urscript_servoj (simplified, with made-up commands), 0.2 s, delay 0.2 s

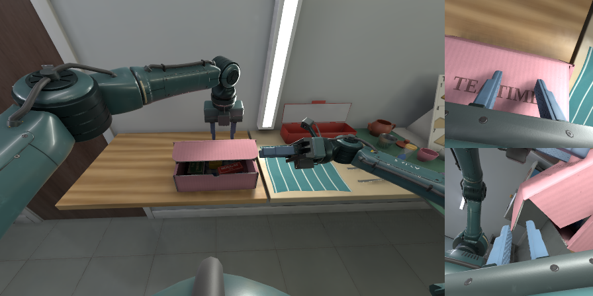R joints 52 65 -60 105 -16 54 -42, 427 -137 158, 1 100 -1, 65 -2 -76, 24. L joints 104 -2 -100 56 99 -84 55, 571 -36 122, 17 0 -99, -2 -100 0, 51. Torso joints 260. Base. Camera 115 -6 421, 79 -5 -61, -6 -100 0
right: servoj([0.9063, 1.1412, -1.0519, 1.8301, -0.2717, 0.9378, -0.7388])
right: rq_move(200)
left: servoj([1.8116, -0.0266, -1.7535, 0.9712, 1.7350, -1.4611, 0.9651])
left: rq_move(137)
set_torso([0.260])
set_base([0.000, 0.000, 0.0000])

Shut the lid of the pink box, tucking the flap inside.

right: servoj([0.8389, 1.2501, -0.9581, 1.9795, -0.2866, 0.7954, -0.9380])
right: rq_move(213)
left: servoj([1.8110, -0.0272, -1.7538, 0.9705, 1.7357, -1.4620, 0.9642])
